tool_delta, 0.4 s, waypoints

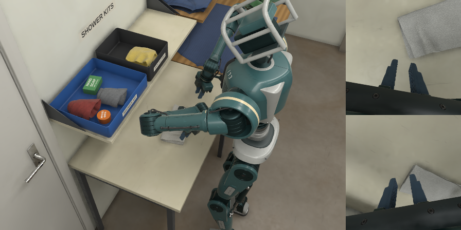R 126 1367 1329, -23 97 6, 33 14 -93, 26. L 44 1384 1062, -36 93 5, 69 23 69, 24. Base. Camera 2255, -1 76 65, 100 1 0

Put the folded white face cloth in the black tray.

R515480473486507520500 L511479478484488484500 B500500500
